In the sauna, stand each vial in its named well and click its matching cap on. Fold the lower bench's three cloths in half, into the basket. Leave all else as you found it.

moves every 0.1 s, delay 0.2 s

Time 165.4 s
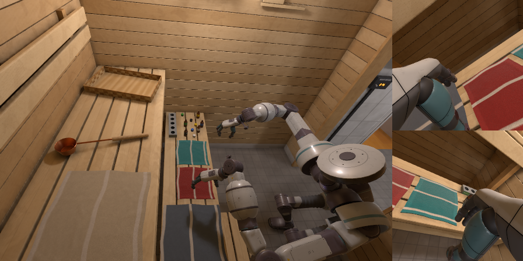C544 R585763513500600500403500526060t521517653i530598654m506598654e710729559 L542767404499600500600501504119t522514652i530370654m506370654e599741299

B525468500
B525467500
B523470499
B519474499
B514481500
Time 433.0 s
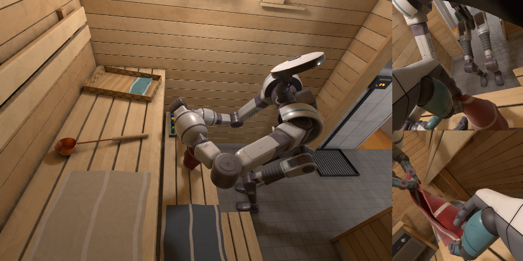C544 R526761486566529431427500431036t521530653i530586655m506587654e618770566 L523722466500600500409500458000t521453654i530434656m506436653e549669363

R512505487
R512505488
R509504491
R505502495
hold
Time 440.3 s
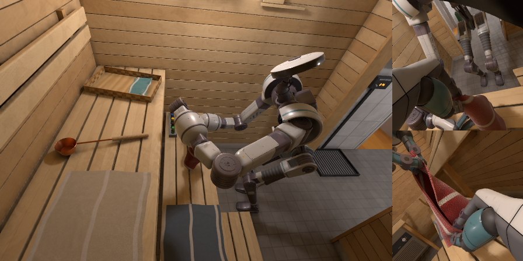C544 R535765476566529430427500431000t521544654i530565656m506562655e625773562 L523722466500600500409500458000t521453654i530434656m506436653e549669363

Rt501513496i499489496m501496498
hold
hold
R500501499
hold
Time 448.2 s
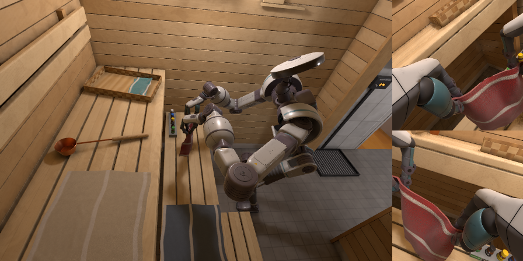C544 R515732519496595469401493490000t520544654i530563655m506562655e614754596 L511722472494600504597507477000t520453654i530434656m506435654e559664349

R486480512512506504500 L491497509501491504500
R485480512512506504500 L491497509501491503500
R487482510511506504500 L492498508501491503500
R489485509509505503500 L493498507500493503500
R493489507506503502500 L495499505500495502500
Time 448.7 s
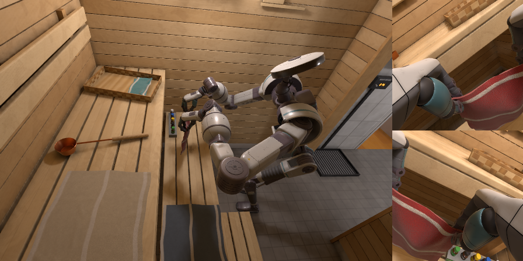C544 R508723526488599489401487499000t520544654i530563655m506562655e602746597 L507720477487599505599513494000t520453654i530434656m506435654e553666357

R495493504504502502500 L497499503500497501500
L499500502
hold
R500500500
hold
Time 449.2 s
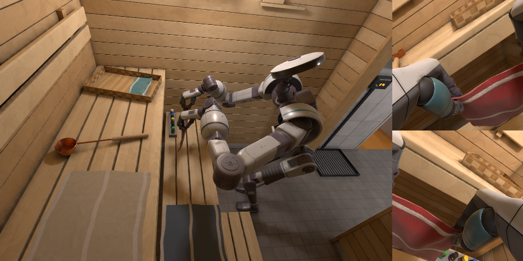C544 R506719528485599496401485501000t520544654i530563655m506562655e599743597 L505719478485599504599515499000t520453654i530434656m506435654e550666360

hold
hold
hold
hold
hold
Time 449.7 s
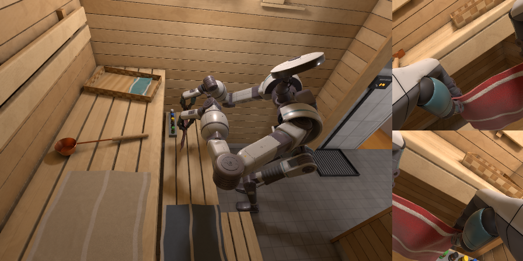C544 R506719528485599496401485501000t520544654i530563655m506562655e599743598 L505719478485599504599515499000t520453654i530434656m506435654e550666360

hold
hold
hold
hold
hold
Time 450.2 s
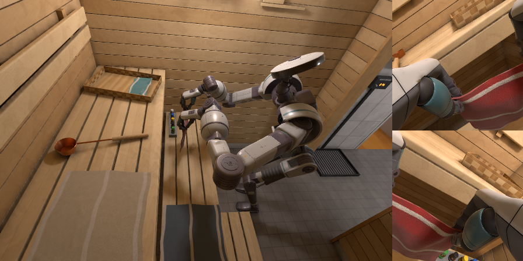C544 R506719528485599496401485501000t520544654i530563655m506562655e599743598 L505719478485599504599515499000t520453654i530434656m506435654e550666360

hold
hold
Re500509488
Re501517476
Re501521469
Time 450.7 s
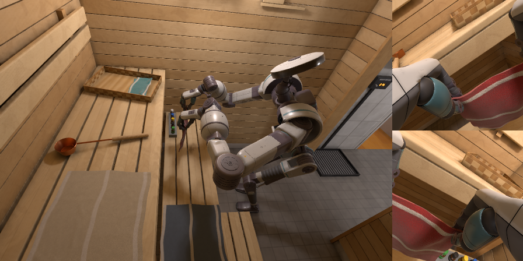C544 R506719528485599496401485501000t520544654i530563655m506562655e599744596 L505719478485599504599515499000t520453654i530434656m506435654e550666360

Re501519469
R500500500e500515475
Re500507487
hold
hold
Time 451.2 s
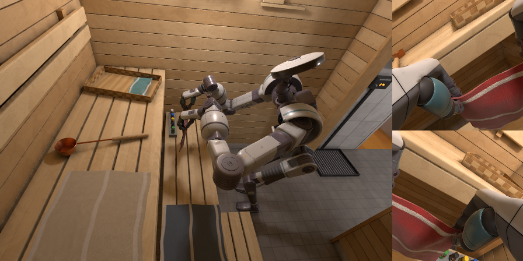C544 R506719528485599496401485501000t520544654i530563655m506562655e599753583 L505720478485599504599515499000t520453654i530434656m506435654e550666360

hold
hold
R500499500 L500499500
R500495500e499496497 L500494500e502513500
R500487500e500491495 L500487500e504524500
R499480500e500484494 L500480499500500501500e506525502
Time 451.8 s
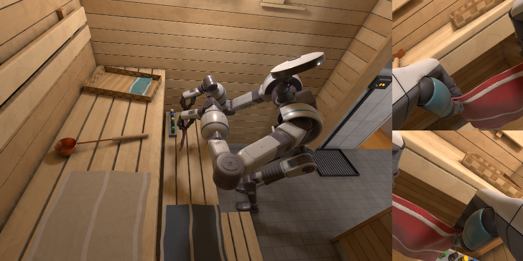C544 R506719528485599496401485501000t520544654i530563655m506562655e599752583 L505719478485599504599515499000t520453654i530434656m506435654e551668360

R500474500e499479494 L499475499e506520504
R500470500e496476495 L500470500e506515506
R500472500500500501500e498476496 L500473501e505508507
R500476500e501478497 L500477501e505502506
R500479500e502479498 L500479500e505499505
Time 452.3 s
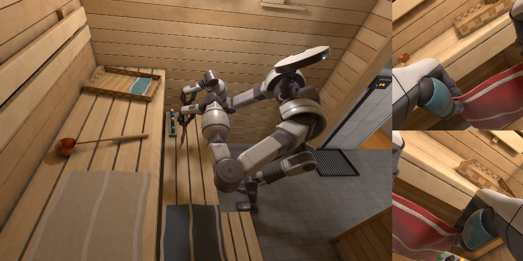C544 R505707528485599496401485501000t520544654i530563655m506562655e598741580 L505706478485599504599516499000t520453654i530434656m506435654e554676362

R500477500e501478498 L500477500e505498505
R500478500e502478497 L500478500e506497506
R500478500e503477498 L500479500e507496506
R500479500e504477498 L500479500e507496506
R500478500e504477498 L500478500e508498508
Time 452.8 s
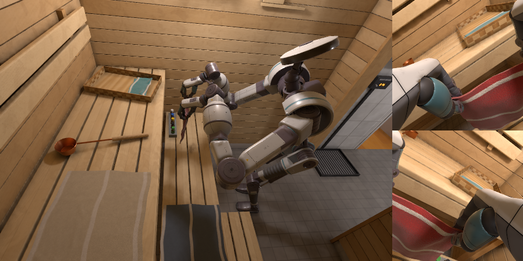C544 R505695528484599496401484501000t520544654i530563655m506562655e599730579 L505695478485599504599516498000t520453654i530434656m506435654e556675365

R500480500e505477497 L500479501e509499508
R500482500e507478497 L500482501e511502510
R501488500e511480497 L500488500e514505509
R501495500500500499500e511487497 L501496500e515513511
R501502500 L501502500e510517509
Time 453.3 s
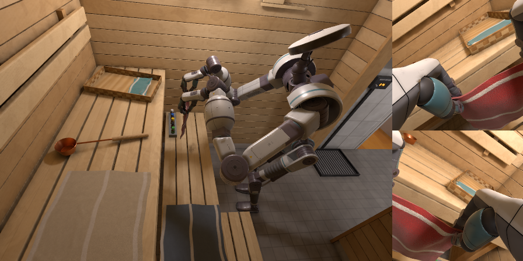C544 R505684528484599496401484501000t520544654i530563655m506562655e602719578 L505684478485599504599515498000t520453654i530434656m506435654e562675370

R500504500 L500504500500500499500e504513506
hold
hold
hold
hold
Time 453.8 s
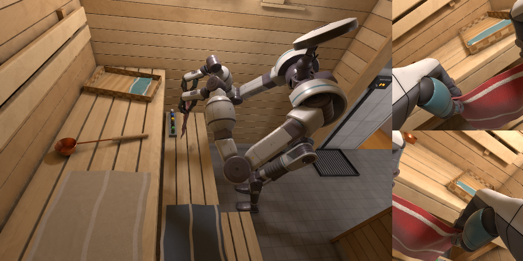C544 R505685528485599496401485501000t520544654i530563655m506562655e604718577 L505685478486599504599514498000t520453654i530434656m506435654e564680372

hold
hold
hold
hold
hold
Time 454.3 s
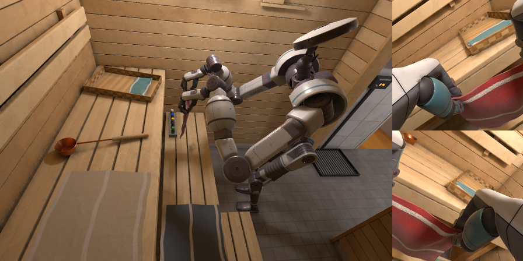C544 R506685528485599496401485501000t520544654i530563655m506562655e604718577 L505685478486599504599515498000t520453654i530434656m506435654e564680372

hold
hold
R499496502 L499497502500500501500
R498493504500501501500 L498493504500500502500
R496486508500501503500 L495486508500500503500
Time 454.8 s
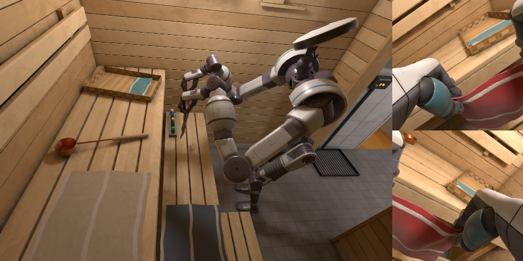C544 R506685528485599496401485501000t520544654i530563655m506562655e604718577 L505685478485599504599515498000t520453654i530434656m506435654e564680372

R495482511500501504500 L493482511500501504500
R494478514500501505500 L492478514500501505500
R494477514501501505500 L492477515500501505500
R493476514501501505500 L491476514501501505500e488488512
R493476514500502505500 L491476514501502505500
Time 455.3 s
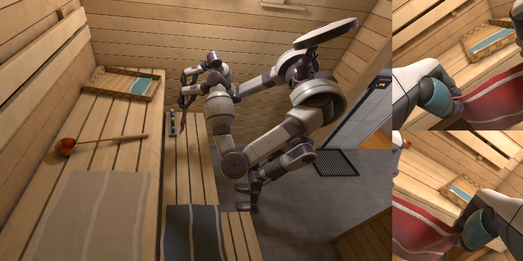C544 R503676533479598496402479503000t520544654i530563655m506562655e601714580 L502676483479598504598521498000t520453654i530434656m506435654e559677378

R493476514500502505500 L491476514500501506500
R494476514500502506500 L492477515500501506500
R493476515500501506500 L492476515500501506500
R493477515500501505500 L491476514500502505500
R493476514501501505500 L491476514500502505500
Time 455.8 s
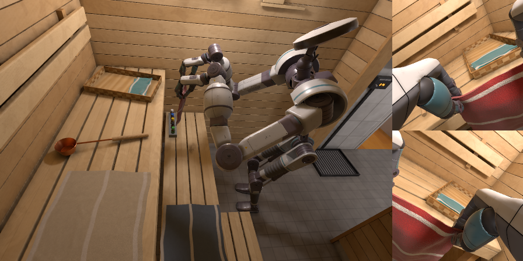C544 R499664540470595498405470505000t520544654i530563655m506562655e598710583 L497664491470595506595530496000t520453654i530434656m506435654e553671385

R494476513501501505500 L491477514501501505500e490487511
R494476513500502505500 L491476513501501506500
R493475514500502505500 L492475513500501506500
R493476513500501505500 L492476513500501504500
R493476513500501504500 L492476514500501503500
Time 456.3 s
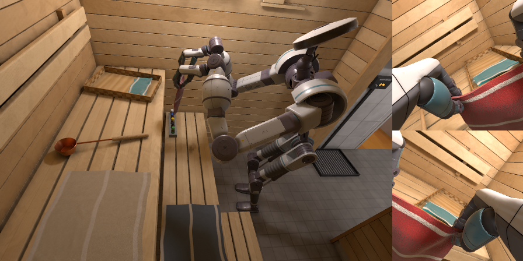C544 R496651548462593499408462507000t520544654i530564655m506562655e594704586 L492652498462592507592539493000t520453654i530434656m506435654e548665392

R493475513500501503500 L491475514501501503500
R493475513500501502500 L491475512501501503500
R493475513500501502500 L492475512e491483512
R493474512501501502500 L492475512500501502500
R494474512501501502500 L492474512500501502500
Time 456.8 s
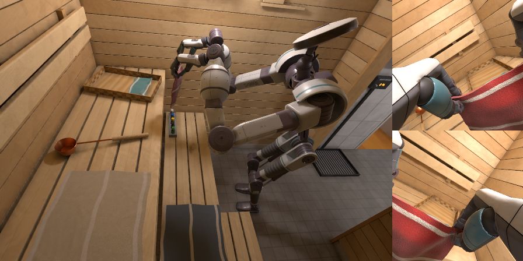C544 R492639554457590500410457509000t520544654i530564655m506562655e588697589 L487639505457590508590543492000t520453654i530434656m506435654e544658399

R494474512500501502500 L492474512500501502500
R493475512500500502500 L492474512501501503500
R493474512500500503500 L493475512
R494475511 L493476511500500502500
R494478510500501502500 L493478510500500502500e495483511
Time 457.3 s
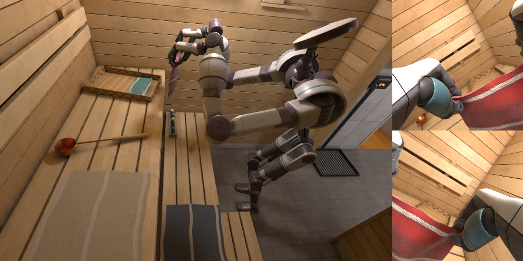C544 R489627560455589501411455509000t520545654i530564655m506562655e584690591 L484627511455589509588546491000t520453654i530434656m506435654e541651405

R495483508 L494483508
R497490505500501501500 L497489504
R499495502 L498495502500501501500
hold
hold
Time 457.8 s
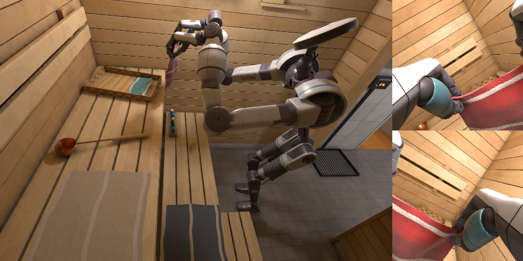C544 R486617565452588501413452510000t520545654i530564655m506562655e580683592 L480617515453588509587548491000t520452654i530434656m506435654e539644411

hold
hold
B503500500
B514501500
B528502500
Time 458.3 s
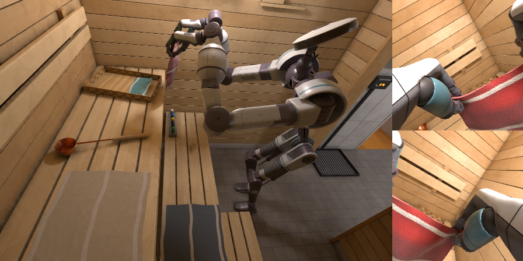C544 R486617565452588502413452510000t520545654i530564655m506562655e579683592 L480617515452587509587549490000t520452654i530434656m506435654e538645411

L495503500 B543503500
B554504500
B561505500
B563505500
B561504500
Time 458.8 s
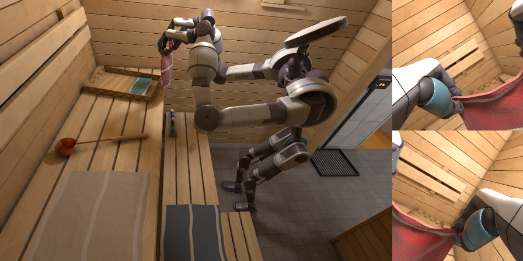C544 R467617566452588502413452510000t520545654i530564655m506562655e558683593 L462617516452587509587549490000t520452654i530434656m506435654e516645412

B554504500
B544503500
B530502500
B515501500
hold
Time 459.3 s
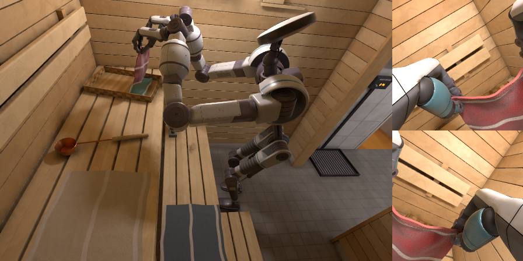C544 R438617567452588502413453510000t520545654i530564655m506562655e532683594 L432618518453588509587548490000t520452654i530434656m506435654e491644413

hold
hold
hold
hold
hold
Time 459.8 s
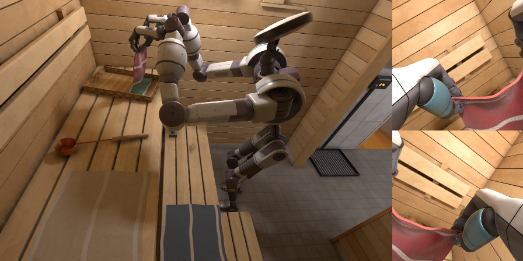C544 R439616567452588502413452510000t520545654i530564655m506562655e531683594 L433616518452587509587549490000t520452654i530434656m506435654e490644413

hold
hold
hold
hold
hold
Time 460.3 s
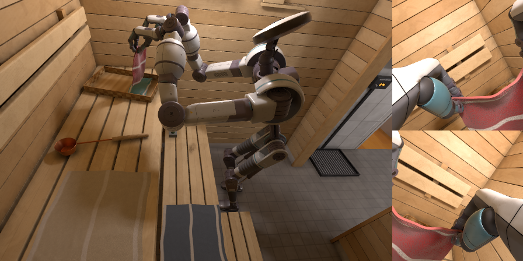C544 R437616567452588502413452510000t520545654i530564655m506562655e531683594 L432617518452587509587549490000t520452654i530434656m506435654e490644413

hold
hold
hold
hold
hold
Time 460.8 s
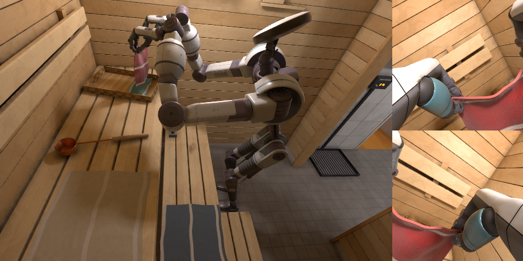C544 R437617567452588502413452510000t520545654i530564655m506562655e531683594 L431617518452587509587549490000t520452654i530434656m506435654e490644413

hold
hold
hold
hold
hold
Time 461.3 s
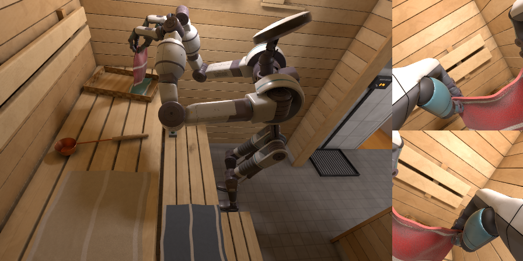C544 R437617567452588502413452510000t520545654i530564655m506562655e531683594 L431617518452587509587549490000t520452654i530434656m506435654e490644413

hold
hold
hold
hold
hold
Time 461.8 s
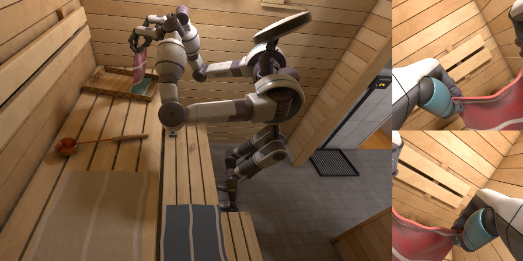C544 R437617567452588502413452510000t520545654i530564655m506562655e531683594 L432617518452587509587549490000t520452654i530434656m506435654e490644413

hold
hold
hold
hold
hold
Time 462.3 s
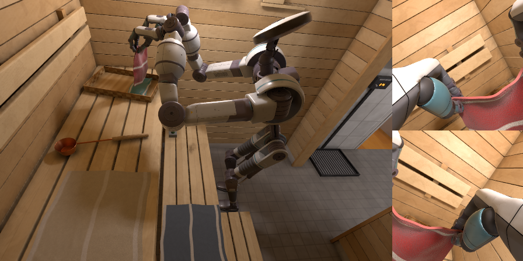C544 R437617567452588502413452510000t520545654i530564655m506562655e531683594 L432617518452587509587549490000t520452654i530434656m506435654e490644413

hold
hold
hold
hold
hold
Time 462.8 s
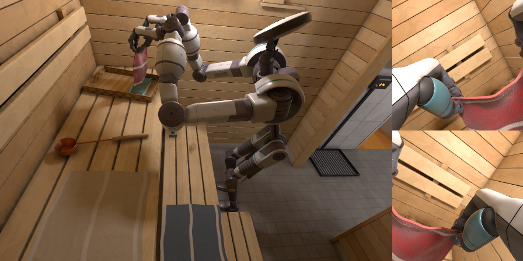C544 R437617567452588502413452510000t520545654i530564655m506562655e531683594 L432617518452587509587549490000t520452654i530434656m506435654e490644413

hold
hold
hold
R498501501500500499500 L498501501500500499500
R495502503500500498500 L495502502500500498500
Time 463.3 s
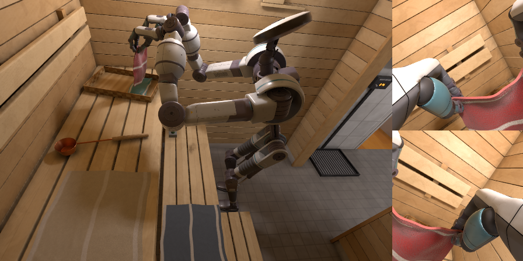C544 R437617567452588502413452510000t520545654i530564655m506562655e531683594 L432617518452587509587549490000t520452654i530434656m506435654e490644413

R491504505500500497500 L491504504500500496500
R488507507499500496500 L488506506500500495500
R488508507499500495500 L488508506499500495500
R489509506499500495500 L489509504499500495500
R490510504500500496500 L490510503500500496500
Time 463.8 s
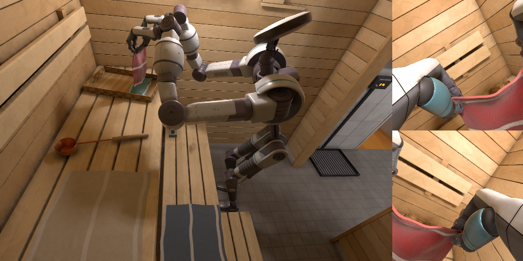C544 R433619569457590501410457511000t520545654i530564655m506562655e530681594 L428619519458590509590543490000t520453654i530434656m506435654e489644416

R492512502500500497500 L491512502500500497500
R492514501500500498500 L492514501500500498500
R492514501500500498500 L493514501500500498500
R492515501500500497500 L493514501500500497500
R493514501499500497500 L493514501500500497500
